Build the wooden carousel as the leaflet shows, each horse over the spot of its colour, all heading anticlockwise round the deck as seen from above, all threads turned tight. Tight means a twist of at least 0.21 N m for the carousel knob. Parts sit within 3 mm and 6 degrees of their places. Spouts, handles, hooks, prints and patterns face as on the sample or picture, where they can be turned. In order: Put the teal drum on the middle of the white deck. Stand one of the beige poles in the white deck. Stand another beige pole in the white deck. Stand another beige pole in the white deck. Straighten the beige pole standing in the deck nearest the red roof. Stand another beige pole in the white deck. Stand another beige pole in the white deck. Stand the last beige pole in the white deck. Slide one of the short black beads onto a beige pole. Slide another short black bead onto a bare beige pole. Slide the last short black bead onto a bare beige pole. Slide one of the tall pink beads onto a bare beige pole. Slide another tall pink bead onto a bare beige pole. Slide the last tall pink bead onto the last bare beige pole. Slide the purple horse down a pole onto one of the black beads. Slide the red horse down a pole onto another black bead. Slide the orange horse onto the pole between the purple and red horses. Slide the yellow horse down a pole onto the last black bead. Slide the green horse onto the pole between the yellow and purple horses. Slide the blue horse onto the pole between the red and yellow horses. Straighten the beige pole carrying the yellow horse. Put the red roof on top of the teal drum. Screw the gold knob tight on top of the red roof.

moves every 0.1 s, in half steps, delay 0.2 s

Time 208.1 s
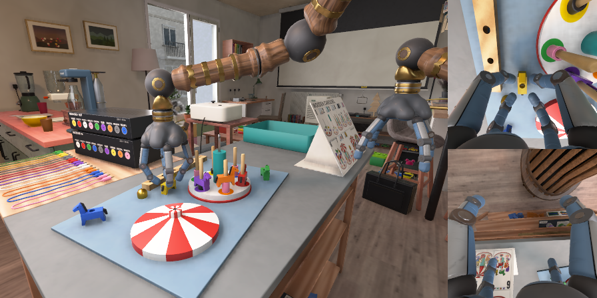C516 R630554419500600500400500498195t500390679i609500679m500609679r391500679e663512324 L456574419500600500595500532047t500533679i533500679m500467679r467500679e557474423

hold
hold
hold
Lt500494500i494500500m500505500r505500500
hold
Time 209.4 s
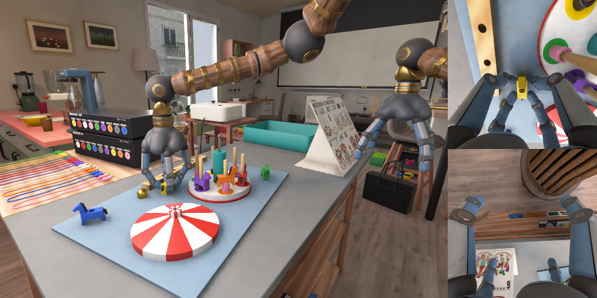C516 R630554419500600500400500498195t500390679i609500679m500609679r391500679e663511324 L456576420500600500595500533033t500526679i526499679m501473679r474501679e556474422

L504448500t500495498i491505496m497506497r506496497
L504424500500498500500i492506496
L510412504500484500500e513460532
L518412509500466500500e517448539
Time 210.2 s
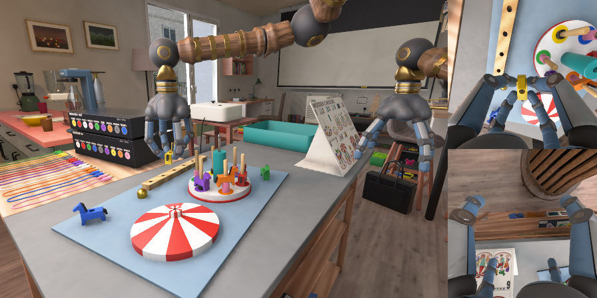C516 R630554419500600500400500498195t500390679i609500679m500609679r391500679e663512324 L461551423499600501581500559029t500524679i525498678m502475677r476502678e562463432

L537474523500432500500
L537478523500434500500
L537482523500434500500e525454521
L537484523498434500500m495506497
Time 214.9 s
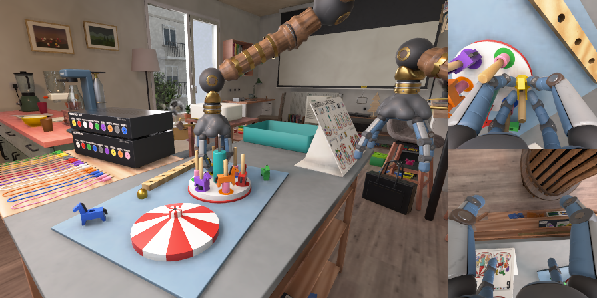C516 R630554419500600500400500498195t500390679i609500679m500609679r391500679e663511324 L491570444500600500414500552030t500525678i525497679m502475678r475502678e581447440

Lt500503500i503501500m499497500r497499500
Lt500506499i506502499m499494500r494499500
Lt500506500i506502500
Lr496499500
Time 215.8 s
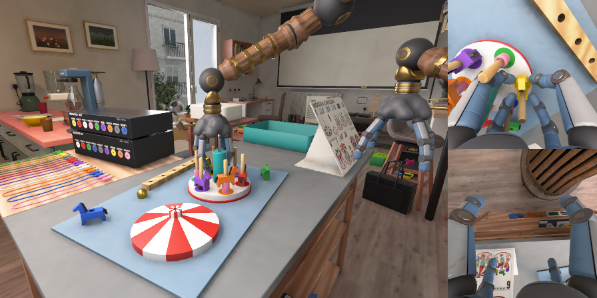C516 R630554419500600500400500498195t500390679i609500679m500609679r391500679e663511324 L491570444500600500414500552046t500533679i533499679m500467679r467500679e581447440

L504452498i500500499
L502428498
L504410498e519448515
L518404499500502500500e529440515
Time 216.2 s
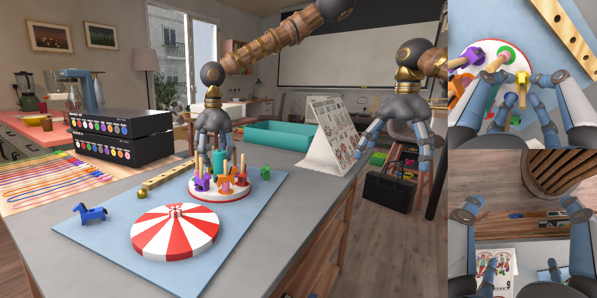C516 R630554419500600500400500498195t500390679i609500679m500609679r391500679e663511324 L492564444500600500415500552046t500533679i534500679m500467679r467500679e583443441

L538414499500504500500e546442510
L568444499498508500500
L592476501498510500500
L606504502500512500500
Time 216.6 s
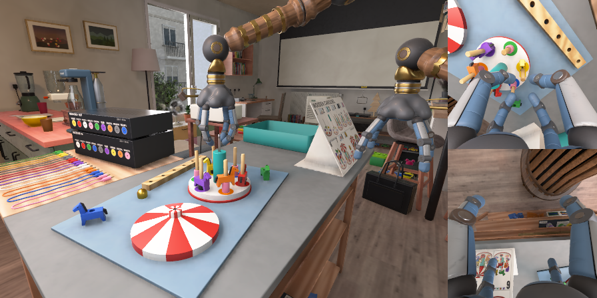C516 R630554419500600500400500498195t500390679i609500679m500609679r391500679e663512324 L496545444500600501415499553046t500533679i533500678m500467679r467500679e591431444

L608522502500512498500
L604532500498510498500e577504471
L598542500498510498500e571506469
L584556501500510500500e557520470
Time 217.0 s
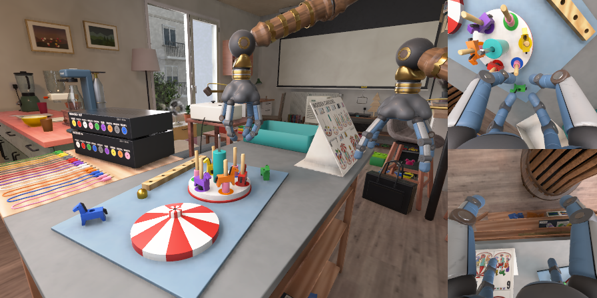C516 R630554419500600500400500498195t500390679i609500679m500609679r391500679e663512324 L517545445499600500420499560046t500533679i533500678m500467679r467500679e611429440

L566566500500508500500
L538560499
L516544497
L506522498
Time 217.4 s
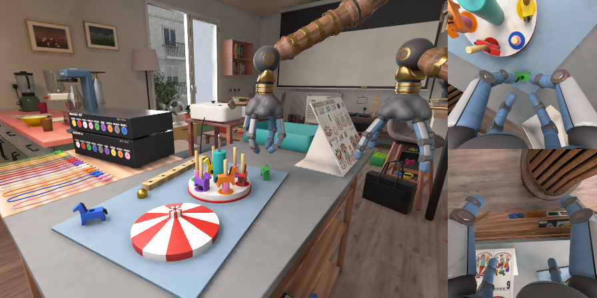C516 R630554419500600500400500498195t500390679i609500679m500609679r391500679e663512324 L536557445500600500424500565046t500533679i533500678m500467679r467500679e624432433

L500506498
hold
hold
L502512500
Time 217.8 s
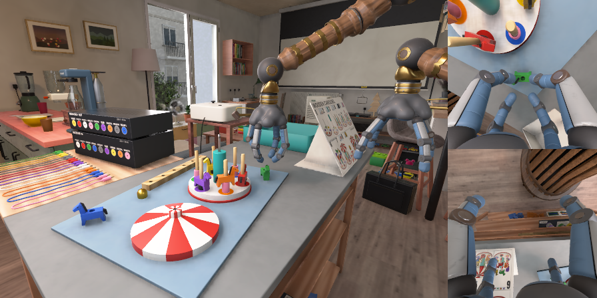C516 R630554419500600500400500498195t500390679i609500679m500609679r391500679e663512324 L537563445500600499425500566046t500533679i533500678m500467679r467500679e624436432

L502530500
L502544498
L500548498
L500542498
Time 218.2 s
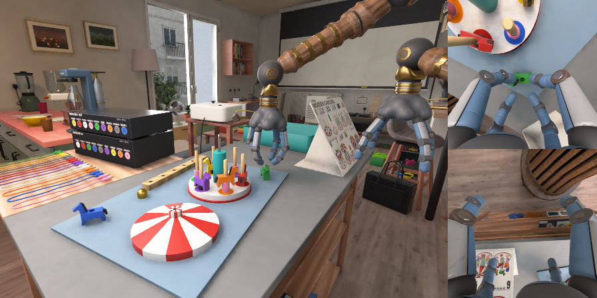C516 R630554419500600500400500498195t500390679i609500679m500609679r391500679e663512324 L538567445500600499425500566046t500533679i533500678m500467679r467500679e623438431

L502528498502502500500
L502514498
hold
hold
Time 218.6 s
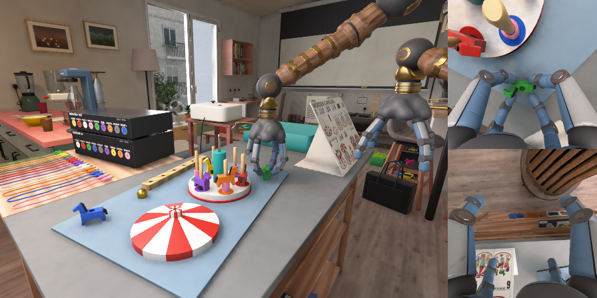C516 R630554419500600500400500498195t500390679i609500679m500609679r391500679e663512324 L537575445500600499425500566046t500533679i533500678m500467679r467500679e621445430

hold
Lt500496500i496500500m500505500r505500500
hold
Lt500496500m500505500r505500500
Lt500496500i496500500m500506500r506500500
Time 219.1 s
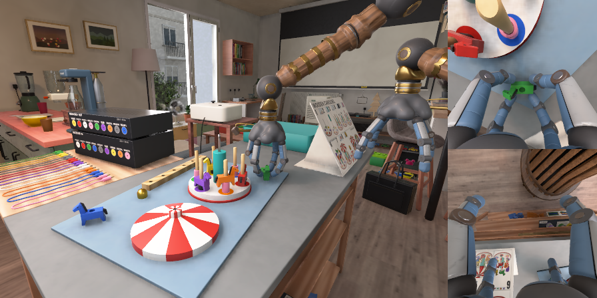C516 R630554419500600500400500498195t500390679i609500679m500609679r391500679e663512324 L537576445500600500425500566045t500532679i533500678m500468679r467500679e621445430

Lt500496500i496500500m500505500r505500500
Lt500501500i496500500m500506499r501500499
Lt500498499i498499499m500504498r504501498
Lt500495498i494499497m500507496r508501496
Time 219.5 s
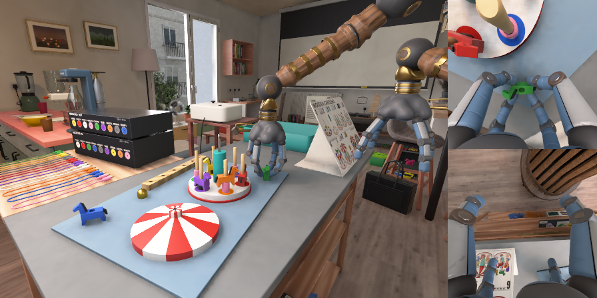C516 R630554419500600500400500498195t500390679i609500679m500609679r391500679e663512324 L537576445500600500425500566035t500528679i529501679m500473680r473499680e621445430

Lt500493497i493498496m501508496r509501496
Lm502507496
L502488498i493498497r507503497
L502468498m503506497
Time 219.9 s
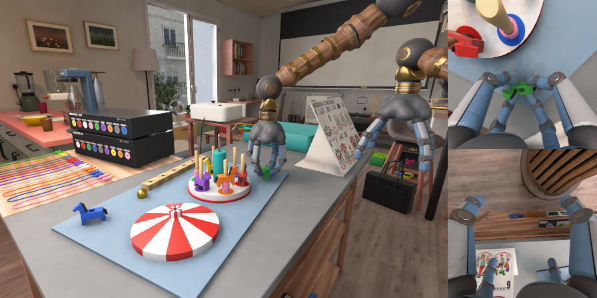C516 R630554419500600500400500498195t500390679i609500679m500609679r391500679e663512324 L537576445500600500425500566031t500527679i527501678m499476678r475499678e621445430

L502444498r507504497
L500422498
L498408498
L496402496
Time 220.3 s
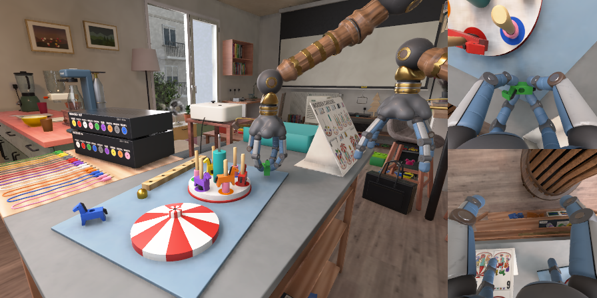C516 R630554419500600500400500498195t500390679i609500679m500609679r391500679e663512324 L538570445500600500425500566030t500526678i527501678m499476678r475498678e623441431

L486404495498502500500
L468410491498506500500m504505498r507505497e487450519
L443420486500508500500
L425436479500512498500
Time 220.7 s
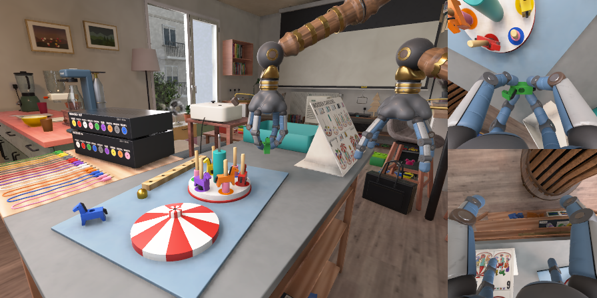C516 R630554419500600500400500498195t500390679i609500679m500609679r391500679e663512324 L536549445500600500425499567030t500526678i527501678m499476678r475498678e627428433

L411452475498514498500
L403462474498514500500i493497497m505506497r506506497
L401466474500514500500
L401466474500516500500e411508525
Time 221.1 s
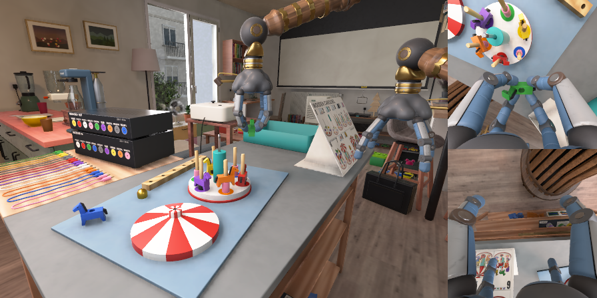C516 R630554419500600500400500498195t500390679i609500679m500609679r391500679e663512324 L521535441500600500431500573031t500526678i527501678m499476678r475499678e616424438

L401468474500516502500e409504521
L401472474502516502500e409506517
L407492473502514502500e410516511
L415524475500514500500
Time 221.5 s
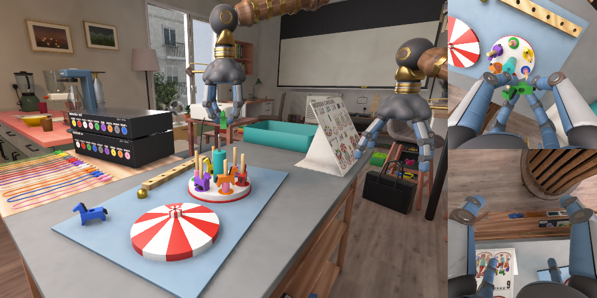C516 R630554419500600500400500498195t500390679i609500679m500609679r391500679e663511324 L498528436500600500441501580031t500526678i527501678m499476678r475499678e597425444

L437556480500510500500i493496497m505505498
L468582489
L492582496
L504562498
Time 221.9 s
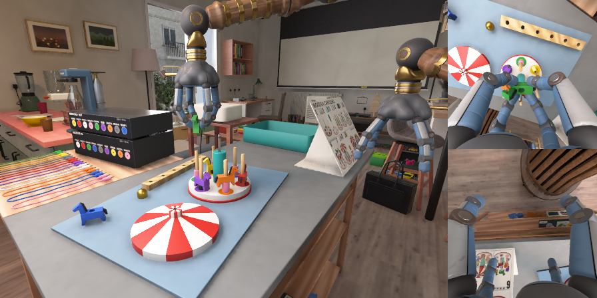C516 R630554419500600500400500498195t500390679i609500679m500609679r391500679e663512324 L480533431501600500449501586031t500526678i527501678m499476678r475499678e578432445

L506536500502502504500e498518494
L504514498e500506498
L502500498500500502500
hold
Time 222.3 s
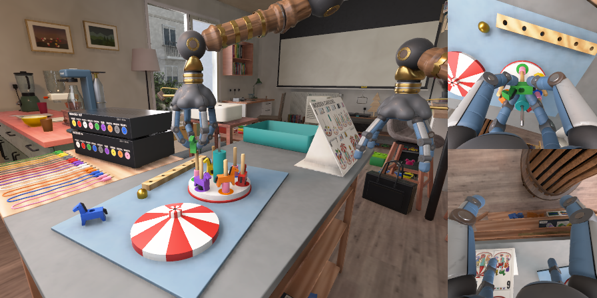C516 R630554419500600500400500498195t500390679i609500679m500609679r391500679e663512324 L478547431500600500450500586031t500526678i527501678m499476678r475499678e575440443

hold
L502500500500498500500
L504504500500496500500
L504506500
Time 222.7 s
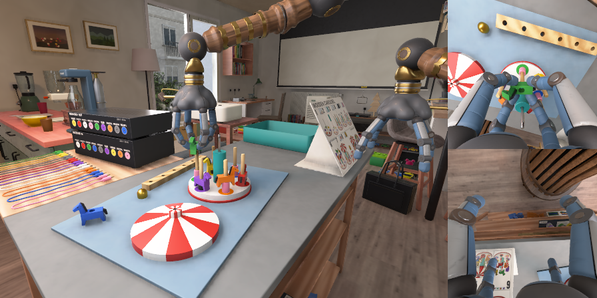C516 R630554419500600500400500498195t500390679i609500679m500609679r391500679e663512324 L478548431500600500450500586031t500526678i527501678m499476678r475499678e575440443

L502506500
L502508498
L502506498
L502502498
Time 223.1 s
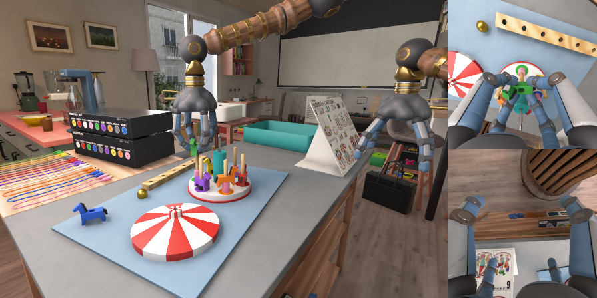C516 R630554419500600500400500498195t500390679i609500679m500609679r391500679e663512324 L478549431500600500448500586031t500526678i527501678m499476678r475499678e575441442

hold
hold
hold
L504508498t500494497i493495497
L504520496
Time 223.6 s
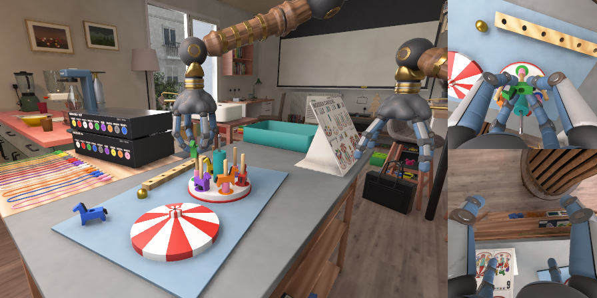C516 R630554419500600500400500498195t500390679i609500679m500609679r391500679e663512324 L478550431500600500448500586031t500526678i527501678m499476678r475499678e575442442

L504534496
L502542498
L502546498
L502544498
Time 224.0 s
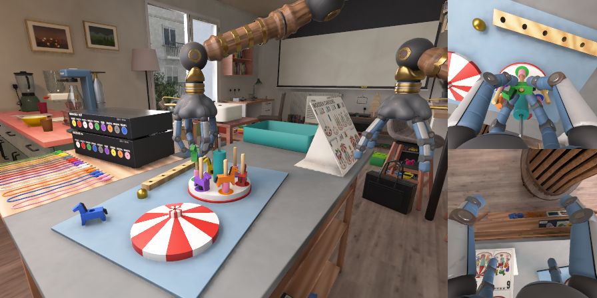C516 R630554419500600500400500498195t500390679i609500679m500609679r391500679e663512324 L479555431500600500448500586031t500526678i527501678m499476678r475499678e575444441

L502532496
L502516498e492508496
L502506498e494500500
hold
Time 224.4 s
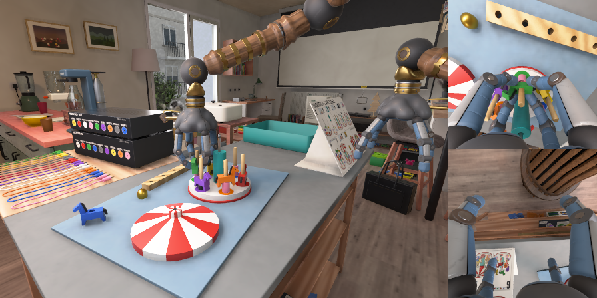C516 R630554419500600500400500498195t500390679i609500679m500609679r391500679e663512324 L479565431500600499448501586031t500526678i527501678m499476678r475499678e573450439

hold
hold
Lt500496498i495497497m504504498r505504498
Lt500499499i498499499m501502499r502501499
Lt500501500i501500500m500499500r499500500
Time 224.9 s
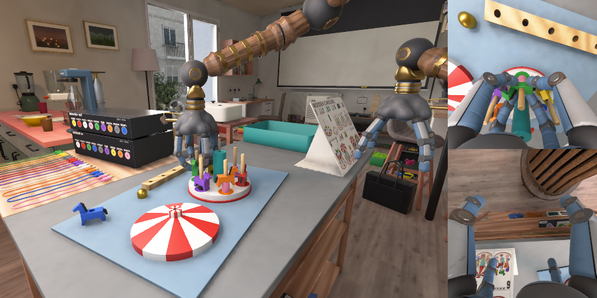C516 R630554419500600500400500498195t500390679i609500679m500609679r391500679e663512324 L479566431500600500448500586031t500526678i527501678m499476678r475499678e572450439

Lt500501500i501500500m500499500
Lt500502500i502499500m501498500r498501500
Lt500503500i503499500m501497500r497501500
Lt500504500i505499500m501495500r495501500
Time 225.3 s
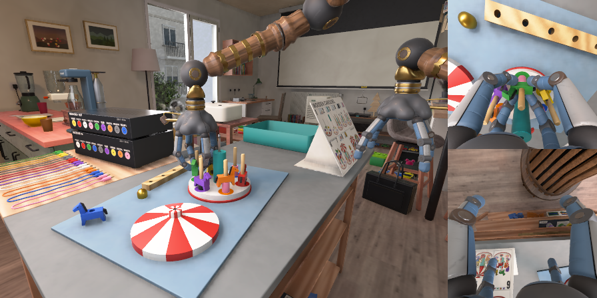C516 R630554419500600500400500498195t500390679i609500679m500609679r391500679e663512324 L479566431500600500448500586032t500527678i527502678m498475678r474498678e573450439

hold
Li502500500m500495500r496501500
Lt500501500
Li500499501
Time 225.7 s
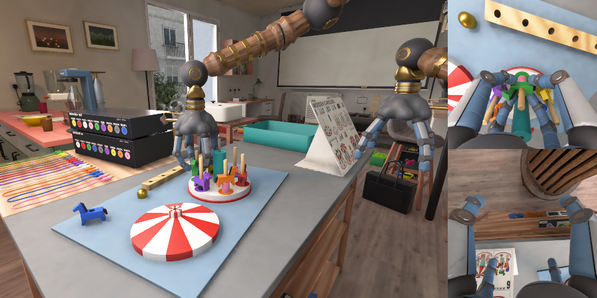C516 R630554419500600500400500498195t500390679i609500679m500609679r391500679e663512324 L479566431500600500448500586041t500531678i532501678m499471678r470499678e573450439

L502492498t500501501m501498501r499501501
L502486496i501499501
L502472496r499500500
L502456498
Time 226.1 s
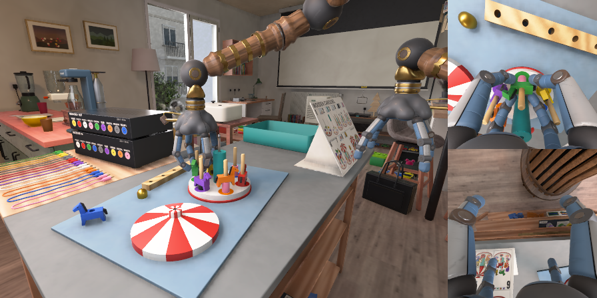C516 R630554419500600500400500498195t500390679i609500679m500609679r391500679e663512324 L479565431500600500448500586045t500532678i533500679m499468678r468500678e573450439

L502430498
L498416494
L479424477500494500500e478462513
L456446458500486498500e448472508
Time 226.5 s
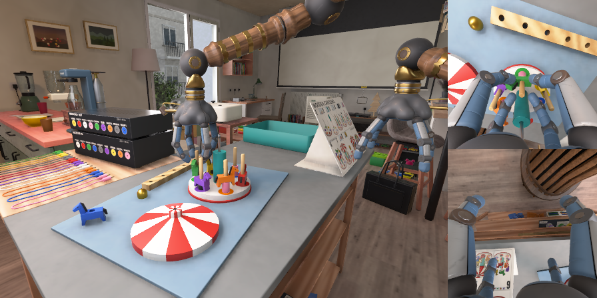C516 R630554419500600500400500498195t500390679i609500679m500609679r391500679e663512324 L479556430499600500448500585047t500533679i533500679m500467679r467500679e575445441

L436480440500480498500e424494499
L423510431500476500500e411514487
L421522429500474500500e407522479
L423520429500474500500e407518475
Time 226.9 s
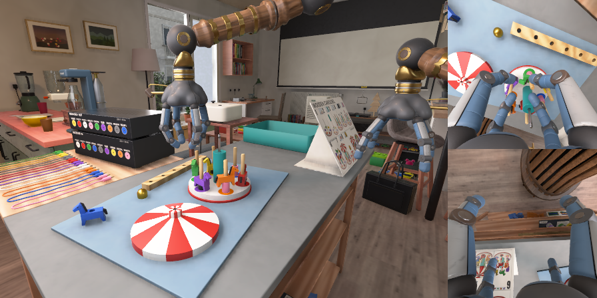C516 R630554419500600500400500498195t500390679i609500679m500609679r391500679e663512324 L472544425500600500442500582047t500533679i533500679m500467679r467500679e566439443

L425520429500476502500e409518471
L425520429500476502500e411518467
L425520429500476502500e410518461
L423520429500476502500e410516455
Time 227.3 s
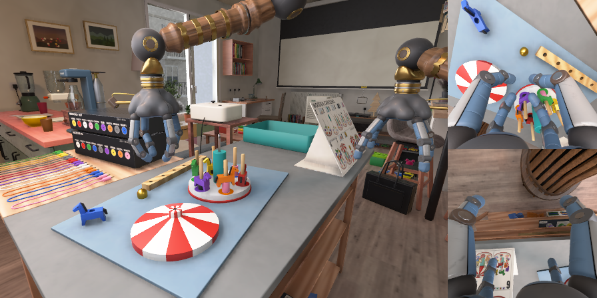C516 R630554419500600500400500498195t500390679i609500679m500609679r391500679e663511324 L452550407501600500426501567047t500533679i533500679m500467679r467500679e545443437

L423520429500474502500e412516451
L423520429500474502500e414516445
L425520433500476502500e416514441
L434522438500478502500
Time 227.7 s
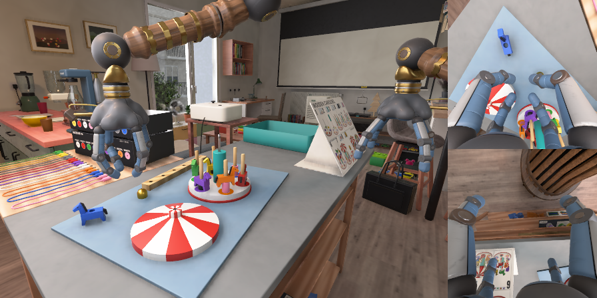C516 R630554419500600500400500498195t500390679i609500679m500609679r391500679e663512324 L435555392501600500415501552047t500533679i533500679m500467679r467500679e525447428

L454526454500484502500
L473526473502492504500
L490514490
L500502498500500502500
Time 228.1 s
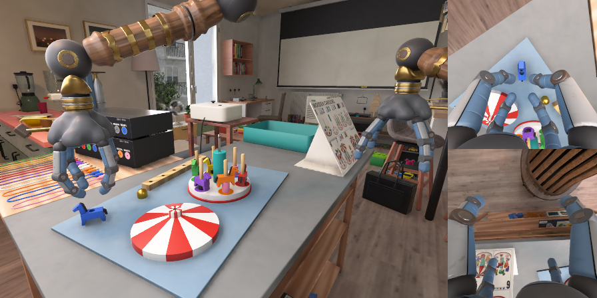C516 R630554419500600500400500498195t500390679i609500679m500609679r391500679e663512324 L420561379501600499407502538047t500533679i533500679m500467679r467500679e509450415

hold
hold
L504514498
L504530500
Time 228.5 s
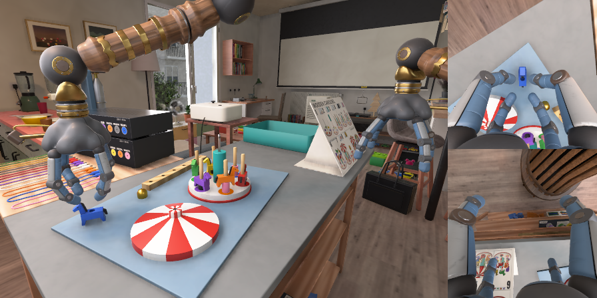C516 R630554419500600500400500498195t500390679i609500679m500609679r391500679e663512324 L419563378500600500407500536047t500533679i533500679m500467679r467500679e507451413

L504544500500498500500
L502548500
L502540500e493520480
L502528498e495510486
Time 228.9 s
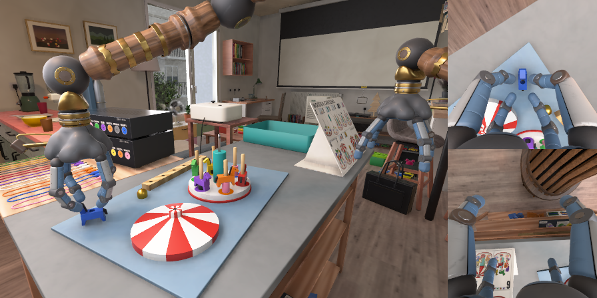C516 R630554419500600500400500498195t500390679i609500679m500609679r391500679e663512324 L419568378500600500407500536047t500533679i533500679m500467679r467500679e507455411

L502512498
hold
hold
Lt500497500i497500500m500504500r502500500
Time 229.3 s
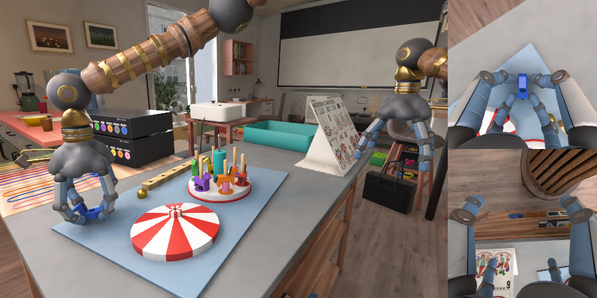C516 R630554419500600500400500498195t500390679i609500679m500609679r391500679e663512324 L419577378500600500407501536047t500533679i533500679m500467679r467500679e506458408

Lt500494500i495500500m500506500r504500500
hold
Lt500494500i495500500m500506500r504500501
Lt500494500i495500500m500506500r504500501
Lt500499500i500501500m500506500r505500500
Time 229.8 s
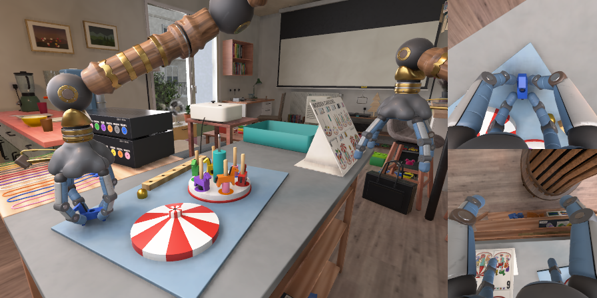C516 R630554419500600500400500498195t500390679i609500679m500609679r391500679e663512324 L419576378500600500407500536039t500529679i530500679m500470679r469500679e506458408

Lt500498499i498501499m500503499r503500499
Lt500495497i493501497m499507496r506500497
L502494498t500492496i489501495m499510494r509499495
L504478498
